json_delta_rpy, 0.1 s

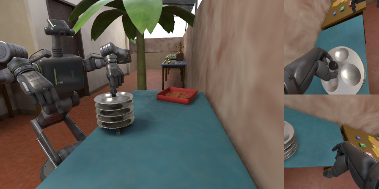R 590 -293 213, 0 21 -98, 100 0 0, 56, tips 15 -1 124, 15 95 125, 6 44 74, -10 40 66, -22 39 59. L 588 -4 204, 0 0 -100, -87 49 0, 27, tips 15 -17 124, 15 -75 125, 6 -43 73, -9 -40 64, -21 -39 58. Base. Camera 1155 -502 407, -58 76 -30, 80 60 -3

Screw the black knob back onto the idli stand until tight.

{"left": {"rotation": {"roll": 0.0, "pitch": 0.1, "yaw": 11.5}, "little": {"little_x": 0.0, "little_y": 0.1, "little_z": 1.2}}}
